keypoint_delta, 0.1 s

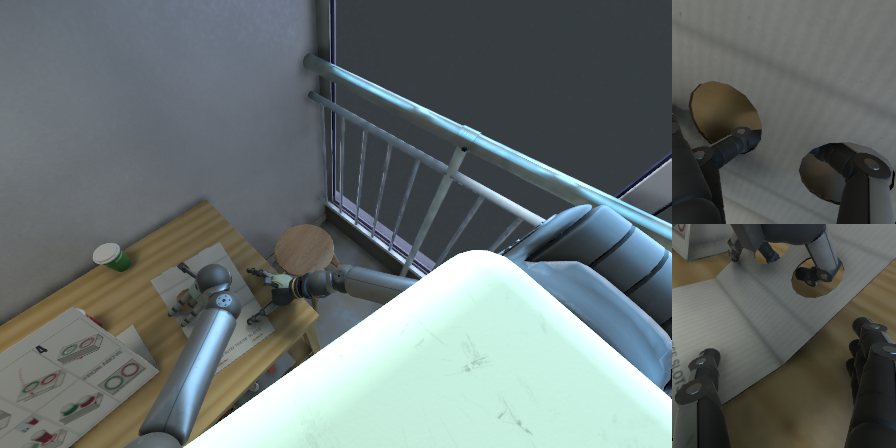R -253 814 304, -90 43 2, -5 -15 99, 126, tips 0 -76 145, 23 74 147, 0 74 147, -23 74 147. L -402 807 316, -47 85 22, 53 7 85, 14, tips 0 17 129, 23 -103 129, 0 -15 130, -23 -103 129. Base. Camera 841, 0 82 57, 100 0 0

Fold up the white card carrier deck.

R501513496503514522505496500t500508503i500500500m500500500r500500500 L499501500503500506498500498t500500500i500500500m500500500r500500500 B500500500
